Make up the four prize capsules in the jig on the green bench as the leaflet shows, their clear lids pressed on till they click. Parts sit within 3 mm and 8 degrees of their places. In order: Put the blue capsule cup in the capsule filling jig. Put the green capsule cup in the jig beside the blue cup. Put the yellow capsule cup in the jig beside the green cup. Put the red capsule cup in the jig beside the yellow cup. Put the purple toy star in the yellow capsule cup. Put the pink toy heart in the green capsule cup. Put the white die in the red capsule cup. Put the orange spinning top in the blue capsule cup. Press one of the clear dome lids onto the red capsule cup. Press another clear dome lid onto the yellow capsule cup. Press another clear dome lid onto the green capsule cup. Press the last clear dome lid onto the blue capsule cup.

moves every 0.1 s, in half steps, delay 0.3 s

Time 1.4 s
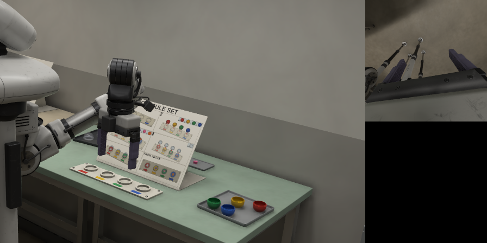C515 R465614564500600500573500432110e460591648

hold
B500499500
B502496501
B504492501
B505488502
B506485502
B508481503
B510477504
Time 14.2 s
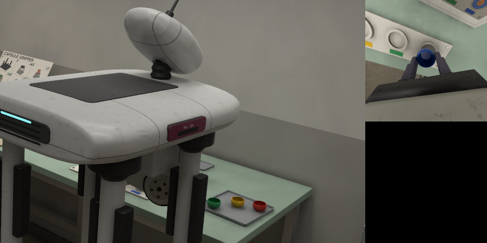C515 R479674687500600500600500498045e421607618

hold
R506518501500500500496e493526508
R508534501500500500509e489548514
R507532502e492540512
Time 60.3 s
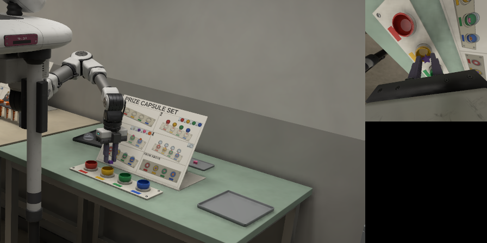C515 R444671714500600500580500560023e399592790

hold
hold
R501498502
R502498503
R501500502
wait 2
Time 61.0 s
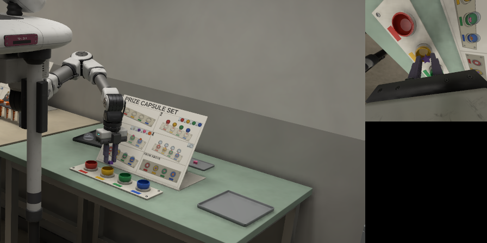C515 R444670714500600500580500560023e399592790

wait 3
R492516495500502500496
R487528489500502500509
R490526492
R496516498
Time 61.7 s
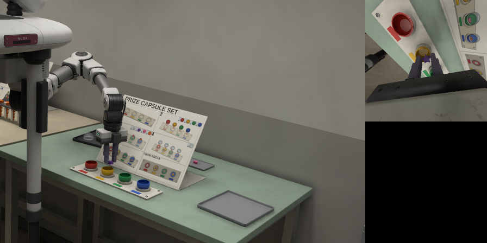C515 R443672714500600500580500560023e399592790

hold
R500502500
R500500500500500500509
hold
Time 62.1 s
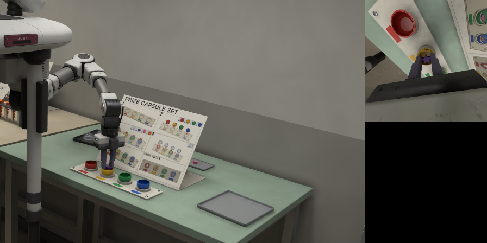C515 R442676713500600500581500559023e401594790

R500500500
hold
hold
R500500500500500500510
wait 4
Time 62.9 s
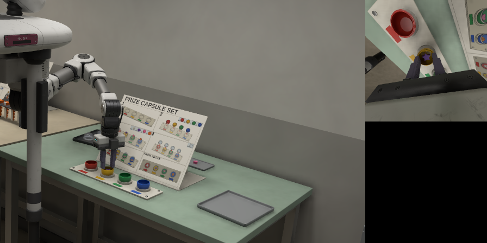C515 R442676712500600500581500559034e401594790

R500500500500500500497
hold
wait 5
R500500500500500500497
hold
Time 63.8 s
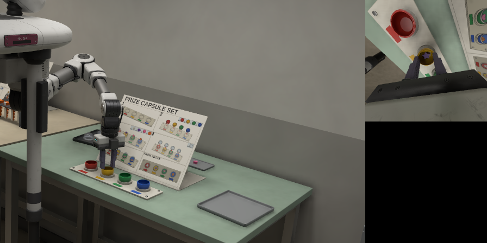C515 R442676713500600500581500559033e401594790

R500500500500500500497
hold
hold
R500480500
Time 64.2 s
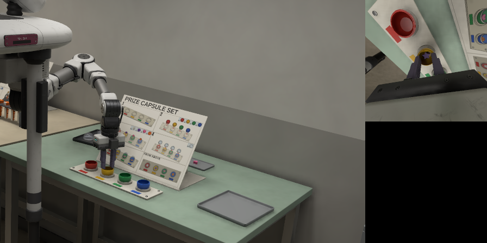C515 R442676713500600500581500559024e401594790

R500458500
R503436501
R503418501
R505400501e476464498
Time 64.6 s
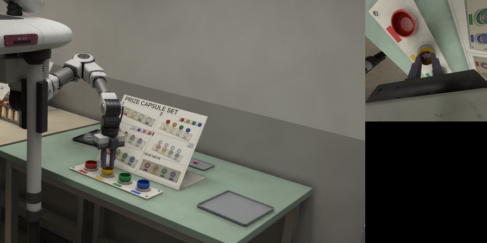C515 R442674712500600500581500559025e400593790

R507386503498500501500e477472497
R509380504e491496501
R513380506500498500522e500490496
R521382508500484500500e499464487
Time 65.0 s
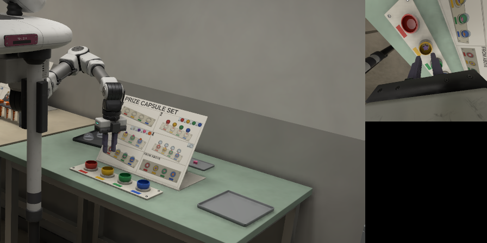C515 R443657713500600500581500559025e396586789

R527384509501468502500
R538388512501454502500e510458478
R549398519500446500500e519470477
R568422527500442500500e521468473
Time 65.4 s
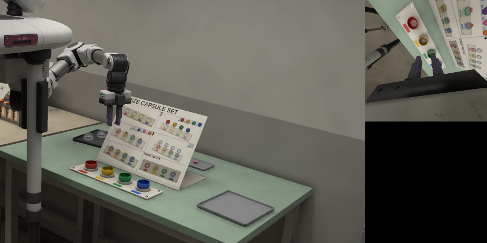C515 R447627714501600500575500566027e393577787

R582446532500438500500e537484475
R595472536501438502500e547494476
R605494542501440502500
R601502539502448499500
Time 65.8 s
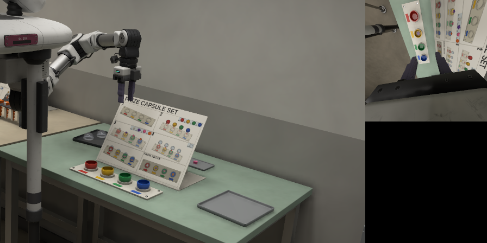C515 R459608719500600500543500590047e399572782

R590502537501458497500
R574502530501470497500
R556502522502482499500
R531502512502490499500
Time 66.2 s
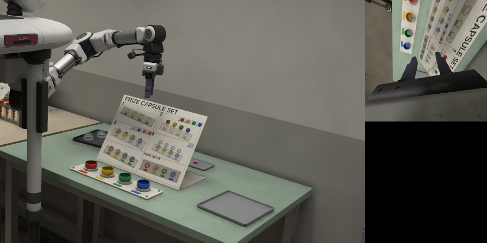C515 R477605726499600499507501600047e406570777

hold
hold
hold
B501499500
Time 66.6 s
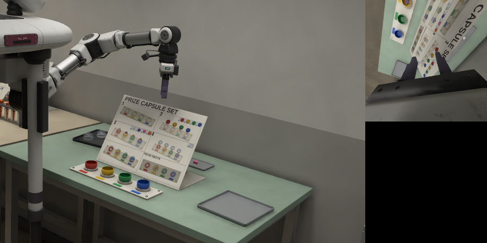C515 R490606731500600500491500600047e413570773

B508495501
B520489504
B534482506
B543476508
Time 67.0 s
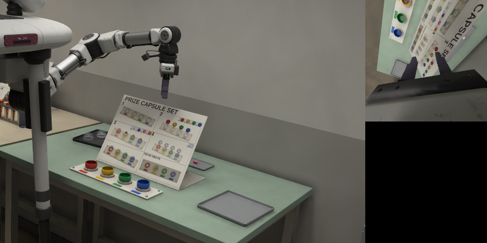C515 R490605731500600500491500600047e414570774

B547474508
B546475508
B540478507
B529484505
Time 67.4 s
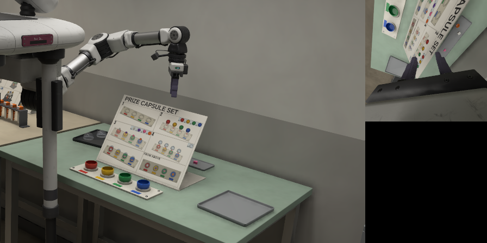C515 R503606744500600500489500599047e427570786

B515492503
hold
hold
hold
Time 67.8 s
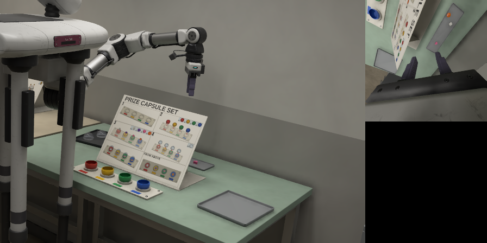C515 R516606756500600500487500599047e437570795

hold
hold
hold
R499502503
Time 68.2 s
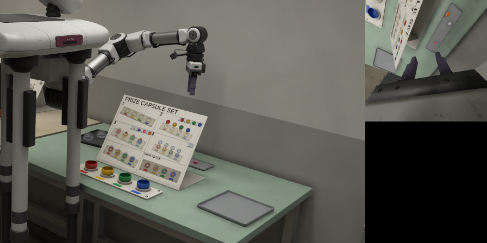C515 R516605756500600500487500599047e437570796

R501516513500496500500
R505534525500490500500
R512556534500482500500
R522574540500474500500
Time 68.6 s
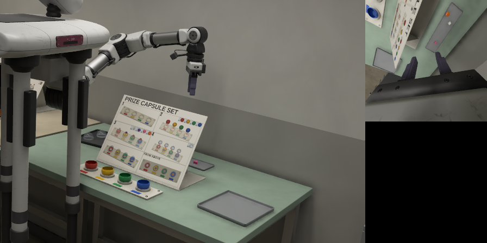C515 R516606757500600500487500599047e437570796

R535592542500464500500
R544606538500454500500
R542616530502450499500
R533620523502450499500
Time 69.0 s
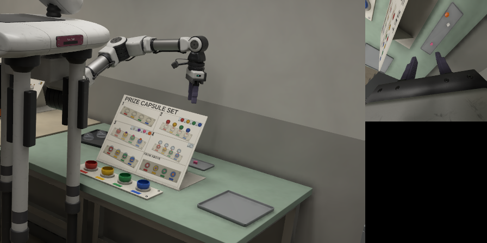C515 R519617764500600500474500597047e437575799

R522620515502452499500
R515614510500458500500
R507596505499468498500
R504574503501478497500
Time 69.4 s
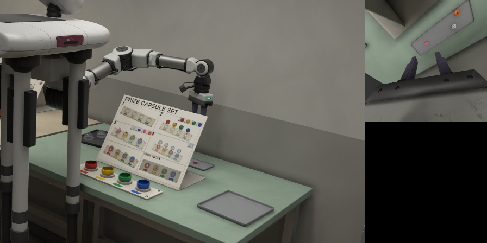C515 R528645771499600500438500579047e443587801

R501550502502488499500
R500532500500494500500
R500516500
R500504500
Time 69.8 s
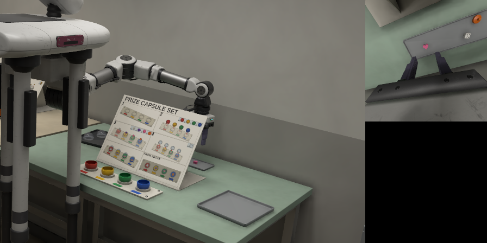C515 R529664772500600500423500563047e445595802

hold
hold
hold
R500500500
R499500498
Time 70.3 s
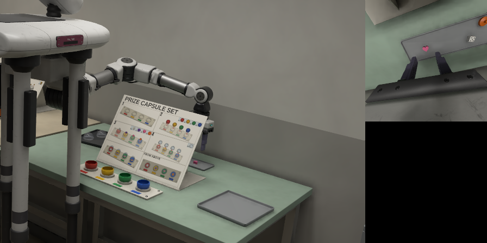C515 R529667772500600500421500562047e445596802

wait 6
R499516498500498500487
R499534498
R499550498500500500500
R499558498
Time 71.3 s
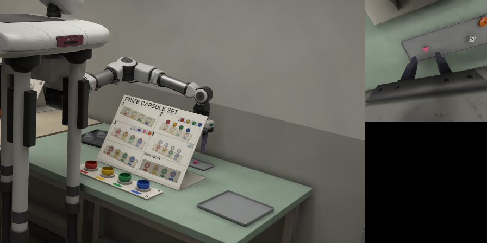C515 R529668772500600500421500562047e445596802

R499552498
R499540498
R500522500
R500510500
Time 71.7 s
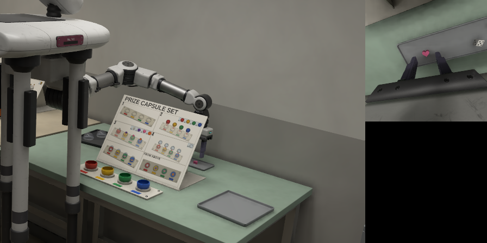C515 R529677772500600500421500561047e446600803

hold
hold
R500500500500500500484
hold
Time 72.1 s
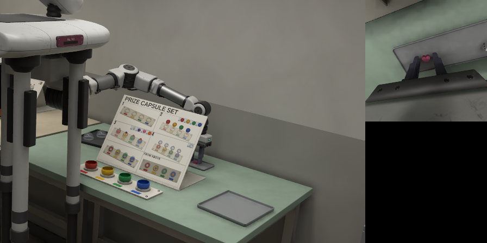C515 R529683772500600500421500561034e446603803

hold
hold
hold
hold
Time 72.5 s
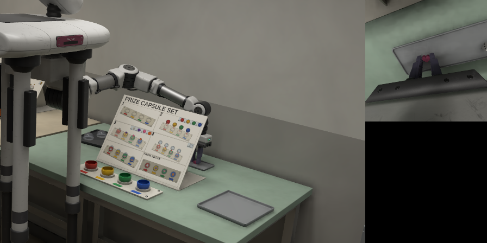C515 R529683771500600500421500561020e446603803

R500480500
R500456500
R499432498
R499414498
R499396498
R496382497500502500500
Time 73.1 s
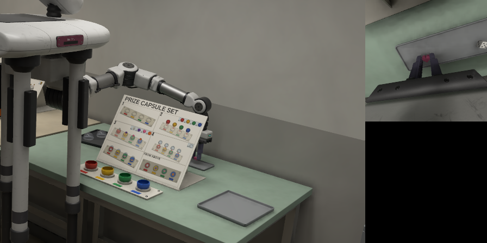C515 R529677771500600500421500561020e446601803

R494376497500508500500
R494376497500520500500
R493378495500546500500
R489382492501572502500
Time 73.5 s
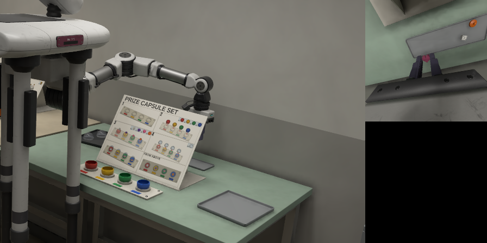C515 R528653771500600500422500563020e443590802

R486390492501584502500
R483398489498588501500
R471406484498590501500
R461416478501588502500
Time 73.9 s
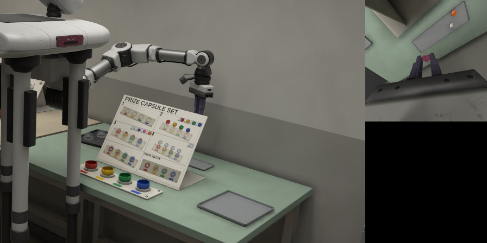C515 R526626770501600501453500588020e441579799

R443446468501580502500e476494511
R430476461500568500500
R435494465500548500500
R450500471499530503500
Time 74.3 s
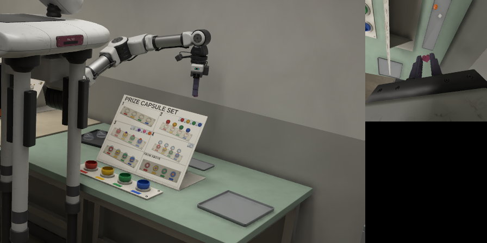C515 R519607766500600500517499598020e438574798

R472502483499514503500
R491502496498504501500
hold
hold
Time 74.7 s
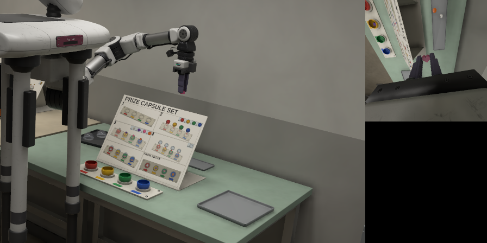C515 R506605759500600501549499587020e431574802

B499500500
B492501499
B479503497
B464505494
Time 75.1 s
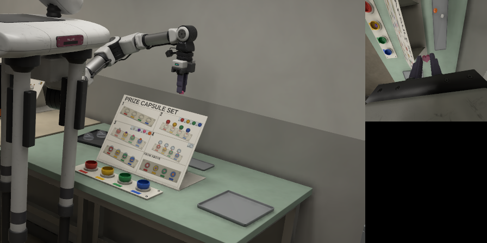C515 R506606759500600500549500587020e431575802

B452506493
B445506492
B442507492
B444507491
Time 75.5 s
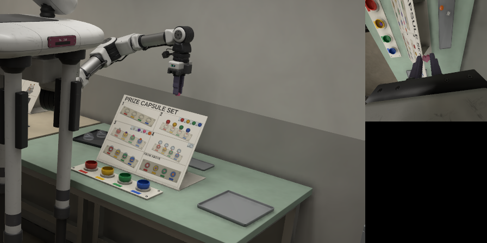C515 R499606745500600500550500587020e425575790

B451506492
B462505494
B475503497
B489501498
